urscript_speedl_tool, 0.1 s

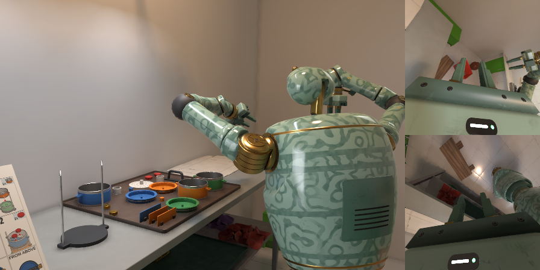R 599 154 1569, 1 100 0, 34 -1 -94, 36. L 225 164 1599, 73 38 57, 66 -62 -42, 30. Base. Camera 462, 0 14 99, 100 -1 0

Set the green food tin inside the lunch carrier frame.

speedl(in_tool([0.000, 0.000, 0.000, 0.00, 0.00, 0.00]), a=5) # right
rq_move(172) # right
speedl(in_tool([-0.111, -0.112, 0.000, 0.29, -0.89, 1.86]), a=5) # left
rq_move(184) # left
set_base([0.000, 0.000, 0.00])
